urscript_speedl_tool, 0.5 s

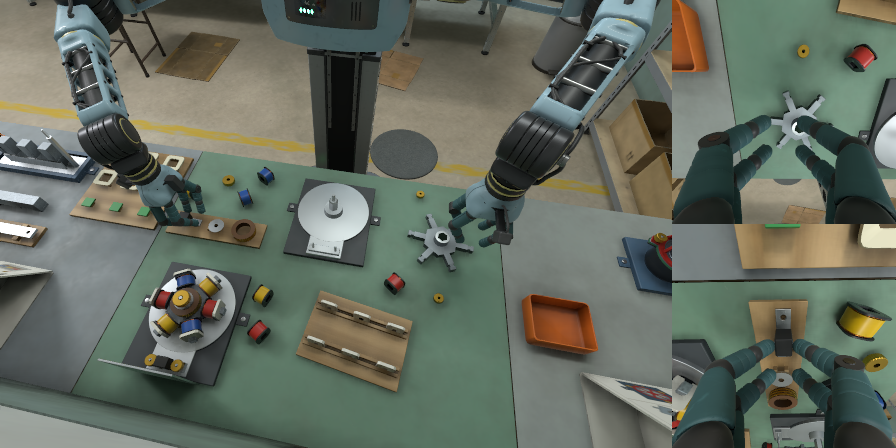R -319 608 401, 24 97 -4, 19 -1 98, 18, tips 19 -17 131, 19 17 131, -19 17 131, -19 -17 131. L 256 529 314, 0 100 0, -98 0 19, 26, tips 19 21 131, 19 -21 131, -19 -21 131, -19 21 131. Base. Camera 647, 0 85 53, 100 0 0

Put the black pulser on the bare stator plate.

speedl(in_tool([0.000, 0.000, 0.000, 0.00, 0.00, 0.00]), a=5) # right
rq_move(255) # right
set_thumb([0.000, 0.027, -0.011]) # right
set_index([0.000, -0.038, -0.018]) # right
set_middle([0.000, -0.039, -0.017]) # right
set_ring([0.000, 0.040, -0.017]) # right
speedl(in_tool([0.000, 0.000, 0.000, 0.00, 0.00, 0.00]), a=5) # left
rq_move(195) # left
set_thumb([0.000, 0.000, 0.000]) # left
set_index([0.000, 0.000, 0.000]) # left
set_middle([0.000, 0.000, 0.000]) # left
set_ring([0.000, 0.000, 0.000]) # left
set_base([0.000, 0.000, 0.000])
